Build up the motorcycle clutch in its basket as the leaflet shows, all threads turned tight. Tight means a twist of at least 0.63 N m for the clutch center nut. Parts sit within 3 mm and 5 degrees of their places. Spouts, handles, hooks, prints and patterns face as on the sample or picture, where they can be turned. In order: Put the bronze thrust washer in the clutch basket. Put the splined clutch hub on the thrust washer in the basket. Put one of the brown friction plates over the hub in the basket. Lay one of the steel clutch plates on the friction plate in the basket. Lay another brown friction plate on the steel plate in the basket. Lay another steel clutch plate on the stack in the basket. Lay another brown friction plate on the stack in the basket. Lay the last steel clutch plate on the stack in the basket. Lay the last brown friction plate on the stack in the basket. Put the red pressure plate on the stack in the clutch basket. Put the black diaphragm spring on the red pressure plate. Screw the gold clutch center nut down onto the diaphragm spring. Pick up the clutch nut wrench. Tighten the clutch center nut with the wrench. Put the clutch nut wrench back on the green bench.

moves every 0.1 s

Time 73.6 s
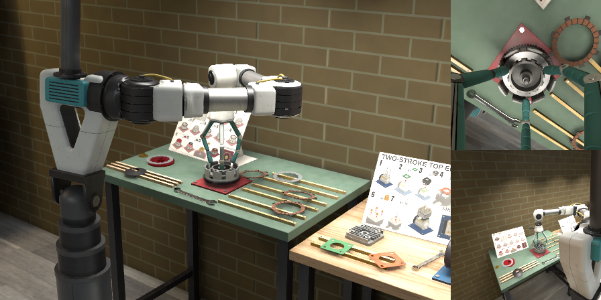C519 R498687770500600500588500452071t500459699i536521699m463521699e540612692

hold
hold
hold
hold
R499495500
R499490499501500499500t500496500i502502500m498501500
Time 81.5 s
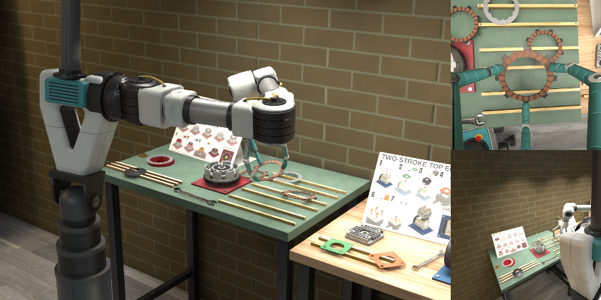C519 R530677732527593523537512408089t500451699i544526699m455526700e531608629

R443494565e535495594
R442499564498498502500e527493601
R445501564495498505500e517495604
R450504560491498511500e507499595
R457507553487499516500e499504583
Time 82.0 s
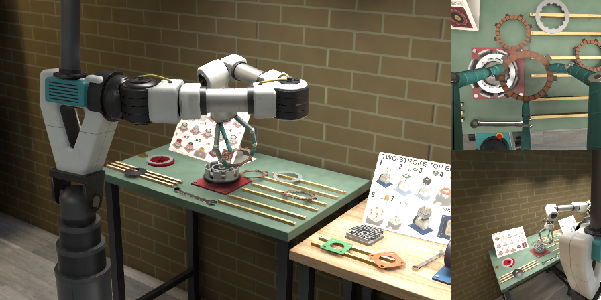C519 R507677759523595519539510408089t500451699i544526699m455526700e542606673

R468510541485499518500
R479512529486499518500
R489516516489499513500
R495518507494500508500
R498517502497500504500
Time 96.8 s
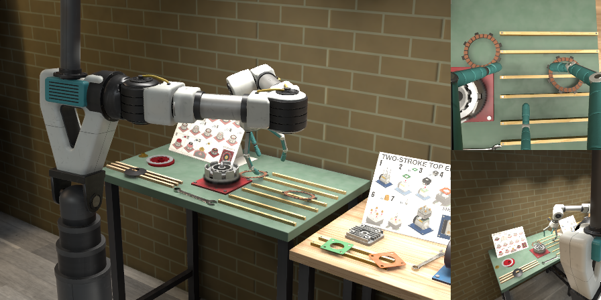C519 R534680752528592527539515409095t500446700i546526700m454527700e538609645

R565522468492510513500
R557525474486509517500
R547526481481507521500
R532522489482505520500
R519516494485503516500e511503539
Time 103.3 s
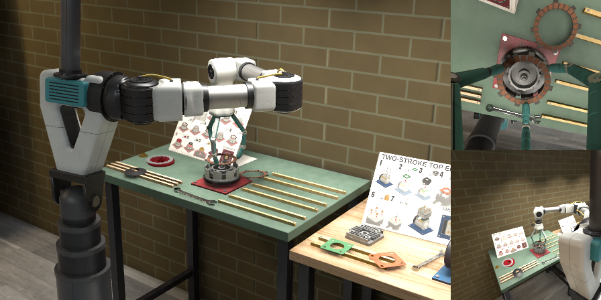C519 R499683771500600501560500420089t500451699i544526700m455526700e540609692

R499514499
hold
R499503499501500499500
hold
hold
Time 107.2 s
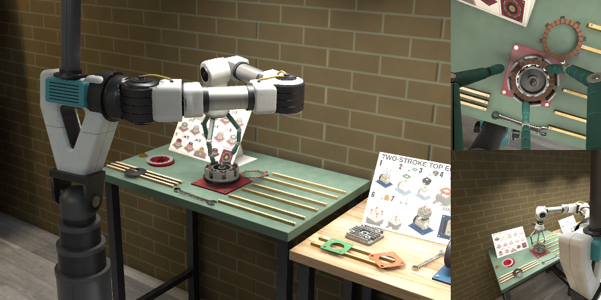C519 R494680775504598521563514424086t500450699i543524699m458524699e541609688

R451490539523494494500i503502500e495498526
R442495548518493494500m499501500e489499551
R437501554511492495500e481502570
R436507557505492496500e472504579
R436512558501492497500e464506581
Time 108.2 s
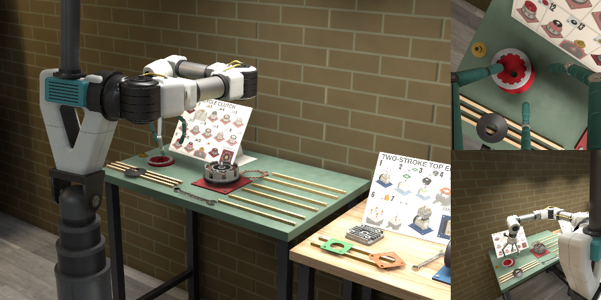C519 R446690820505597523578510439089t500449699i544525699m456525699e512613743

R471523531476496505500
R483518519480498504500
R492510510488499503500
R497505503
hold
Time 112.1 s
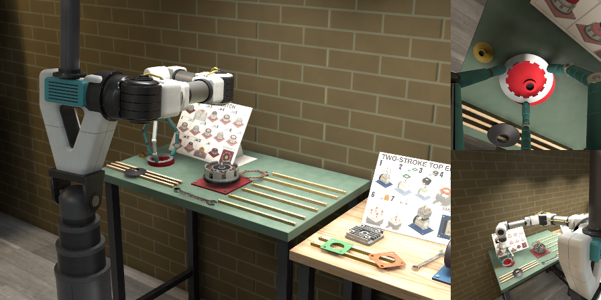C519 R440700826500600500580500440083t500454699i542524699m458525699e494620756

R499485500
R498490499
hold
hold
hold
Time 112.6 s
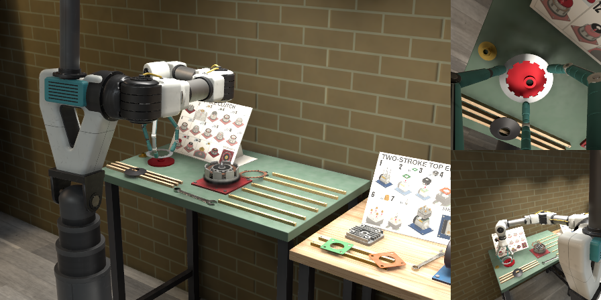C519 R440696826500600500580500440083t500454699i542524699m458525699e495618756

R500492498504500499500
R503485494509500498500
R511473485517501497500
R520464473524502496500
R533458460527504496500
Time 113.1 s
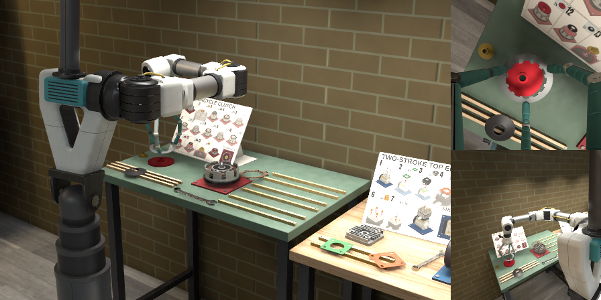C519 R445688822504598521579509439083t500454699i542524699m458525699e505613749

R543458449525506497500
R552466442518507499500
R556476439511507501500
R559486438505507502500e549496415
R560494439501507503500e541499412
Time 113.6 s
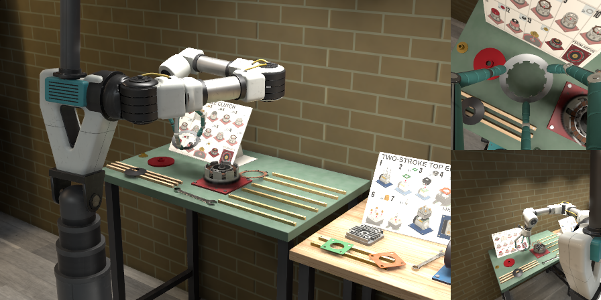C519 R468676799507591542573524436083t500454699i542524699m458525699e531607719

R560498440496507503500e533500413
R559502442491507504500e524502419
R555505448483507505500
R549507456477506506500
R537510469473505506500
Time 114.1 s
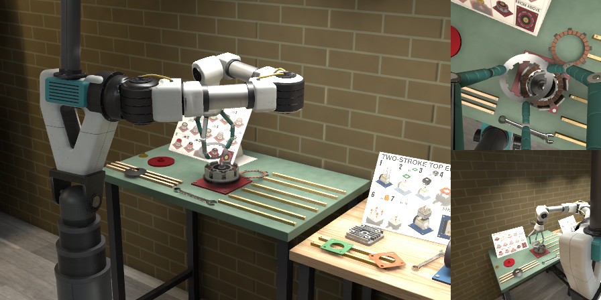C519 R492678776504597523565515425083t500454699i542524699m458525699e541607688

R526512480474503506500
R514516490480502504500
R506518496487501502500
R501518498
R499515499
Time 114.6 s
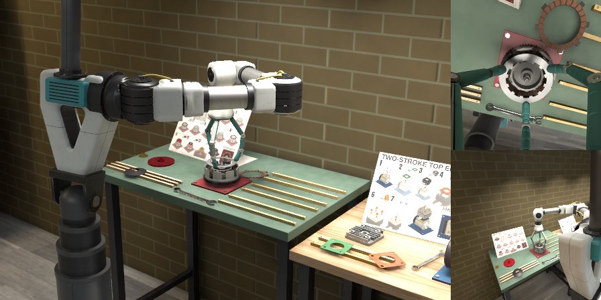C519 R497686770500600500562500422083t500454699i542524699m458525699e540610693

hold
hold
hold
hold
R499500500
R499502500
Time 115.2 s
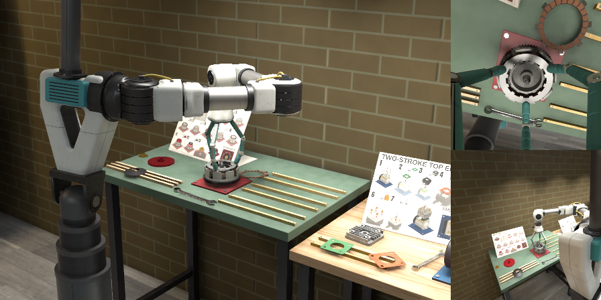C519 R498688771500600500562500422083t500454699i542524699m458525699e540611693

R500503500
R499504500
R499504500
R499504499
hold
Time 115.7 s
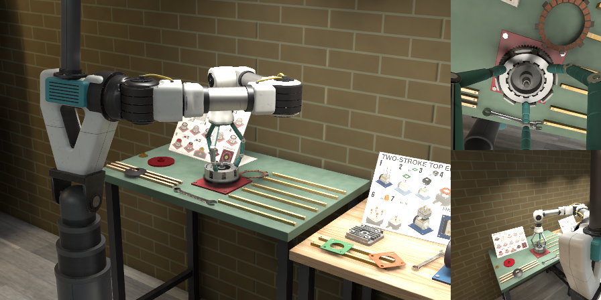C519 R498690771500600500562500422083t500454699i542524699m458525699e540611693

Rt500511499m516491498
Rt500508500i488493499m512493499
Rt500502501i496498500m505497500
Rt500497500i500501500m500500501
Rt500497500i501501500m499501500
Rt500497500i501501500
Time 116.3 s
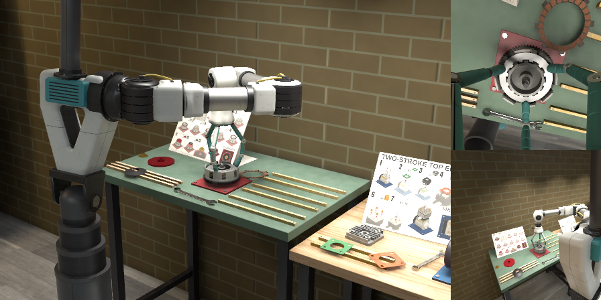C519 R498690770500600500562500422083t500453699i542524699m459524699e540612693

hold
Rt500497500m498502500
Rt500496500
Rt500496501m497502501
hold
Rt500495501m496503501
R498500500
hold
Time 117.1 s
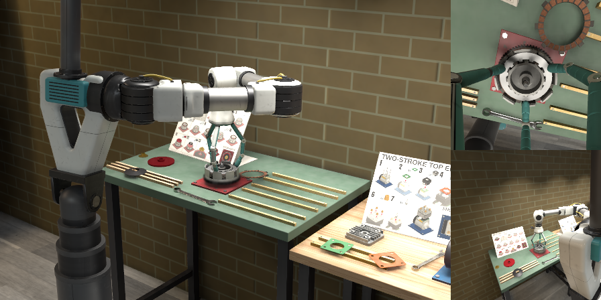C519 R498690770500600500562500422084t500452700i543525699m459524700e540612693

Rt500494500
R498497500m495504500
R498490500t500493500
R498481501501500499500t500489500i504502500m491506500
R499471501503502498500t500489500m491506500e501486494
R503470502505507497500t500497500i503502500m498501500
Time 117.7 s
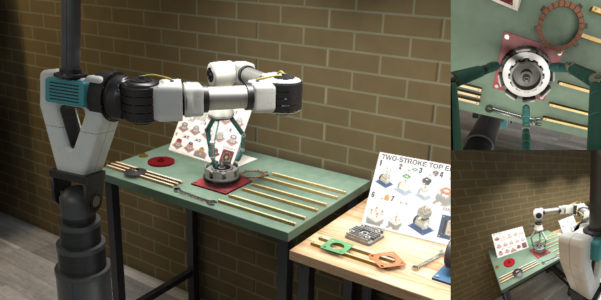C519 R498684771501600502561501421101t500441700i546526699m450530700e540610693

R508474504507514496500t500503500m502498500
R515483508507524496500t500505500m504497500
R524490513506535497500
R531495517505545499500
R536497520504551501500
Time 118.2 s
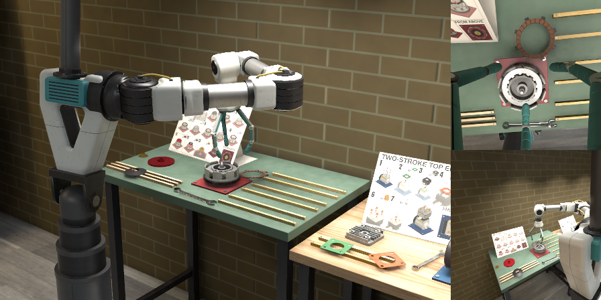C519 R507678776507599508522507403095t500446700i546527699m453527700e541606690

R538500522502554503500
R538502523499553503500e497501516
R534510521496548503500e495502523
R528520518492540503500
R520531513491529503500
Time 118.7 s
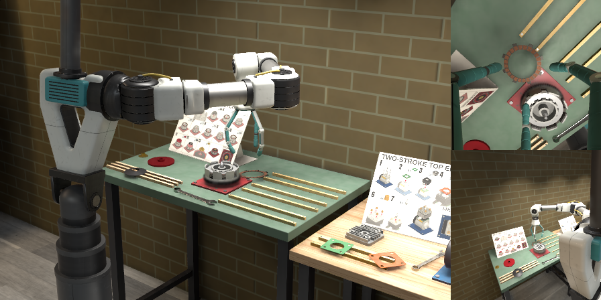C519 R522682784505600498453501412095t500446700i546527699m453527700e539607697

R512538508491518503500
R506537504493509502500
R502529501
R499519500499501500500
hold
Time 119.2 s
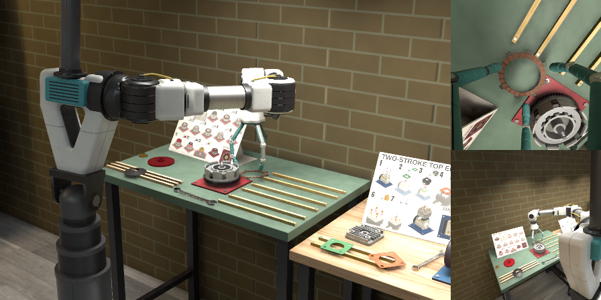C519 R524695785502599490443493418095t500446700i546527699m453527700e537613705

hold
R499499500
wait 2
R499503500
R499508500
R500514500500501500500
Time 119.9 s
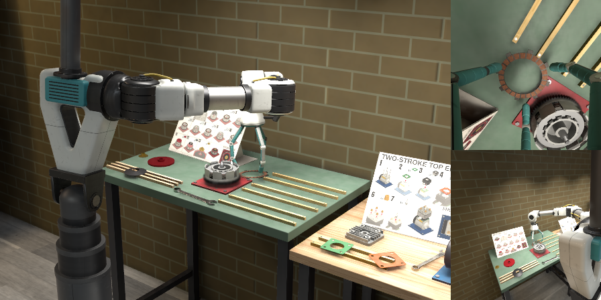C519 R525698786502600490443493418095t500446700i546527699m453527700e537614705

R500516500
R500513500
R499509500
hold
hold
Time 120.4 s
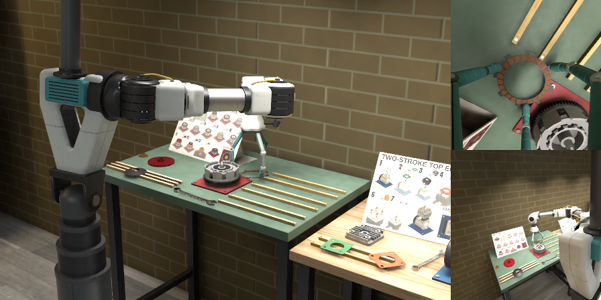C519 R525702786502600490442493419095t500446700i547527699m454527700e536616705

hold
R499501499t500505500i495497501m504497500
hold
Ri495497500
Rt500505500m501500500
R499502499t500505500
Rt500501500i498499500m502499500
Rt500505499i492495500m508496500
Rt500510499i487492499m513492499
Rt500512499i484491499m516491499
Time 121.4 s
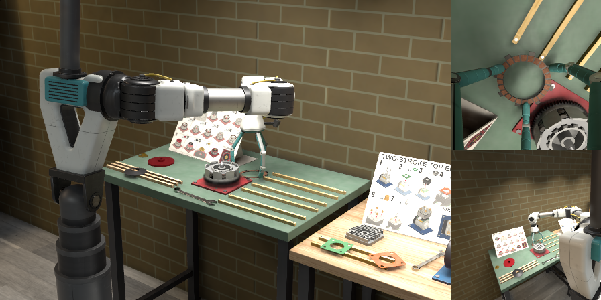C519 R525702786502600490442493419089t500451699i545526699m455526699e536616706

Rt500512499
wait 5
R499500499
R499499499
R499497499
R499493499
R498487499
R498484500
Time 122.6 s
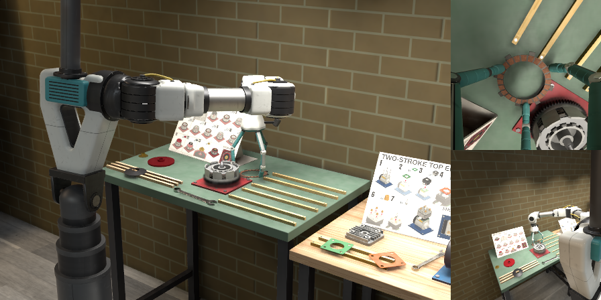C519 R525701786502600490442493419089t500451699i545526699m455526700e536616705

R498483500
R499487500
R499492499
hold
hold
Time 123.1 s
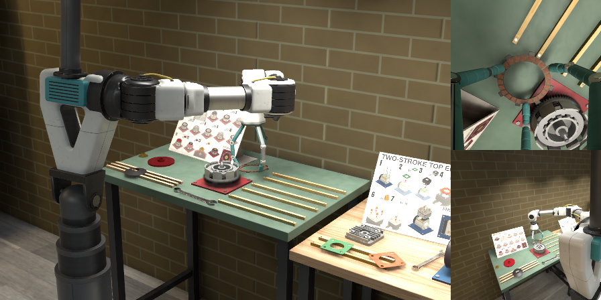C519 R525696786502600490442493419089t500451699i545526699m455526700e537614705

hold
R497490499502498499500
R495479497505496498500
R490464493508489496500
R484453489510481496500
R475452484509469496500e508480470
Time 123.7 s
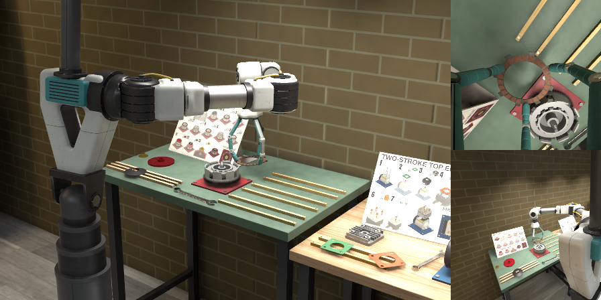C519 R523689785505600497448500414089t500451699i545526699m455526700e539610699

R468458481506459496500
R462473477503450496500
R459486476500446497500
R459496476497446498500
R462501479495450500500
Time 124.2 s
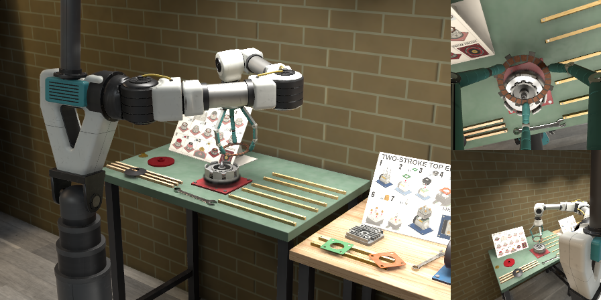C519 R508676776508599509518507402089t500452699i545526699m455526700e541606690

R469506483493458502500e500502500
R477511488492468504500
R485519493493480504500
R491524496494489504500
R496524498
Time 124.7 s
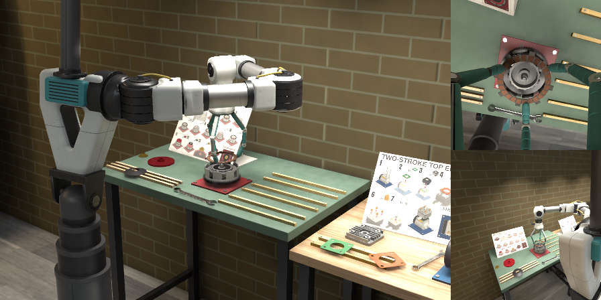C519 R499682771501600501559500419089t500452699i545526699m455526700e540608692

R498519499
R499511500
hold
hold
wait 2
R499499499
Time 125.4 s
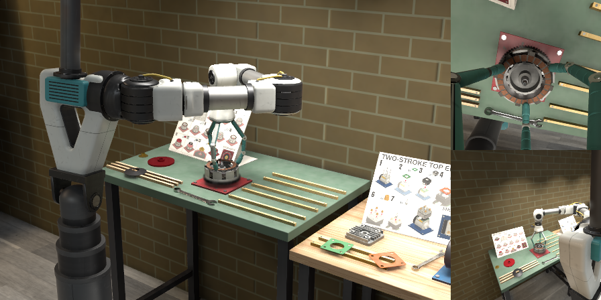C519 R499687771500600500560500420089t500452699i545526699m455526700e540610692

R500500499
R500502499
R500503499
R499503500
R499502500
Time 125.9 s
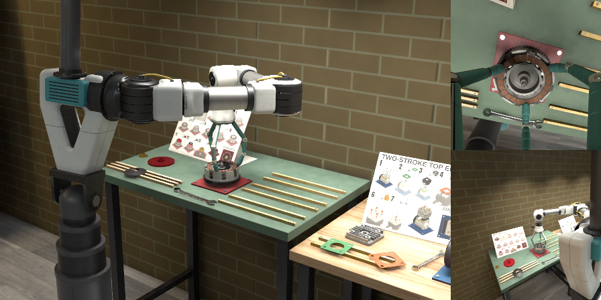C519 R499689770500600500560500420089t500452699i545526699m455526700e540611692

hold
Rm516491498
Rt500508499i488493499m512493499
Rt500501500i495497500m505497500
Rt500497500i501500500m500500499
Rt500496500m499500500
Rt500496500i501501500m499501500
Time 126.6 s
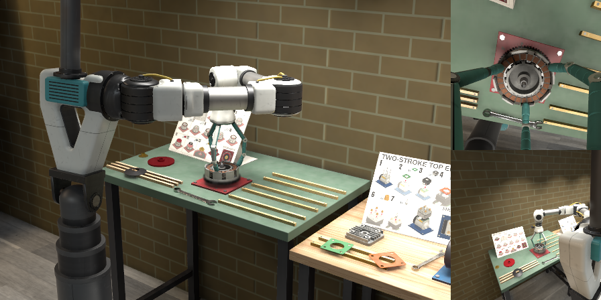C519 R499689771500600500560500420090t500449699i545525699m456525699e540611692

Rt500498500
R498499500t500498500
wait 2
Rt500497500
hold
R498494500
R498489500i499500500
R498481500503500500500
R496478500506500499500t500501500m501500500
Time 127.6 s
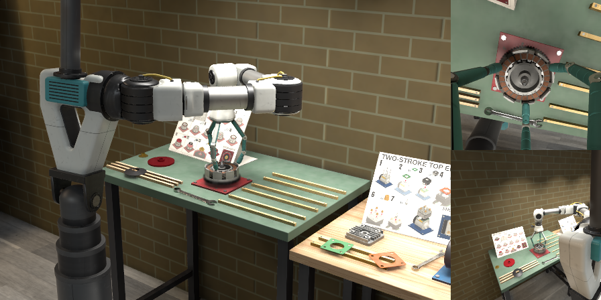C519 R499686771500600501560501420093t500446699i545526699m455526700e540610692

R490478503513499497500t500502500
R482482509520499495500
R470485520525498494500
R459488530526497494500e499497507
R448492541521496495500e494498534
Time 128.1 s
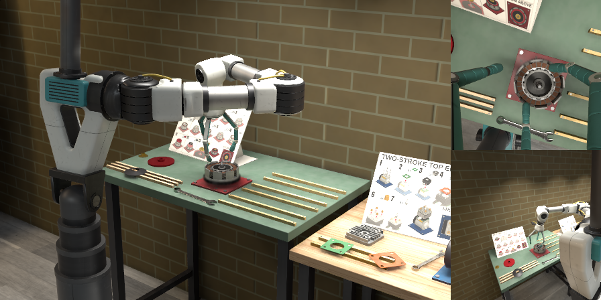C519 R491679778506596528562518424091t500448699i545526699m455526700e541608688

R441497548515495496500e486499558
R437503553508495497500e478502574
R436509555503495497500
R436514556499495498500
R437518556496495499500
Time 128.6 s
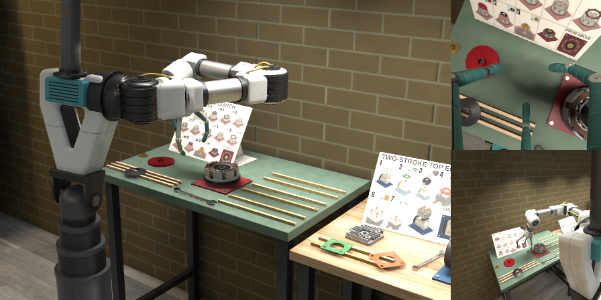C519 R466680801508591540568524431091t500448699i545526699m455526700e530608719

R441521555489495501500
R446524552482495502500
R455525544476496504500
R465525535475497505500
R478520523478499505500
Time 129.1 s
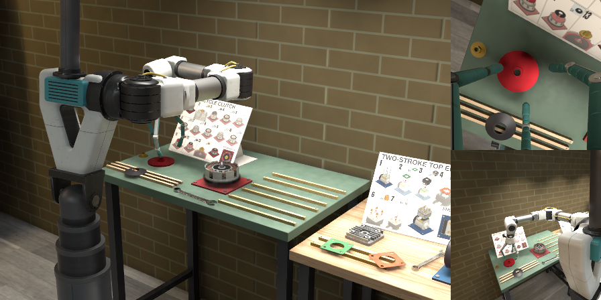C519 R444691820503599515572508431091t500448699i545526699m455526700e506615748

R488514514484499504500
R495507506
R498502502497500501500
hold
hold
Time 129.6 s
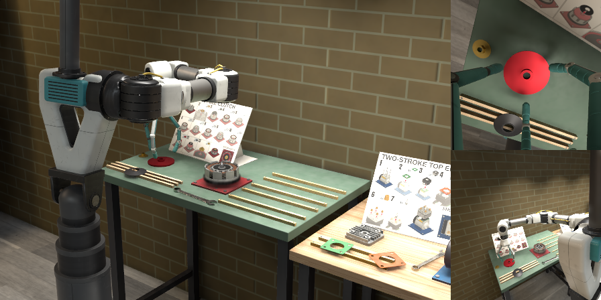C519 R441695822500600500573500431091t500448699i545526699m455526700e498618754

R499499499
hold
R499502499
R500507500
R500513500
R500518500500500499500
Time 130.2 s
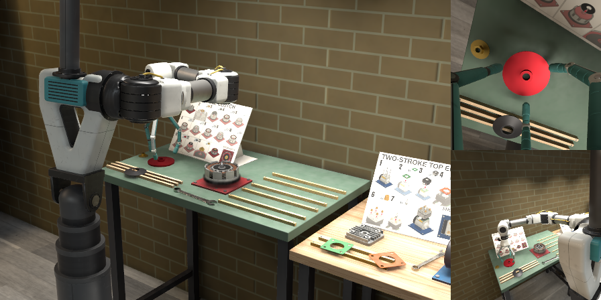C519 R441697822500600500572500431091t500448699i545526699m455526700e498619754

R500518500
R499515499
R499509500
hold
hold
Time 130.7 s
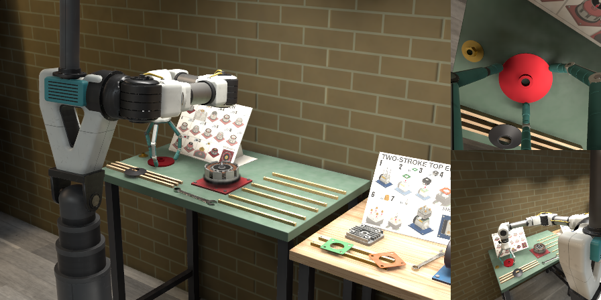C519 R441703822500600500572500431091t500448699i545526699m455526700e497622754

R499500499m500499500
Rt500505500i496497500
hold
Rt500505500i500499500
Rt500505500i501500500
Rt500505500
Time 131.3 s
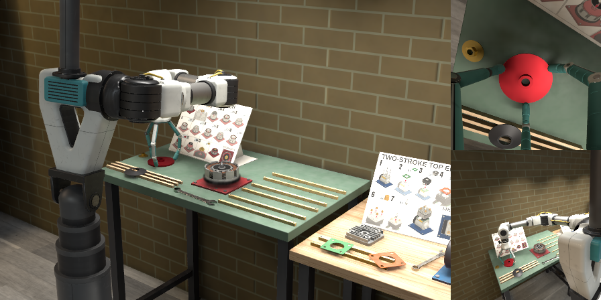C519 R441703822500600500572500431087t500452699i543525699m455526700e498622754

Rt500501500i499499500
Rt500504500i493496500m506496500
Rt500508499i487492499m512493499
Rt500510499i487492499m513492499
Rt500511499i486491499m513493499
Ri485491498m514492498
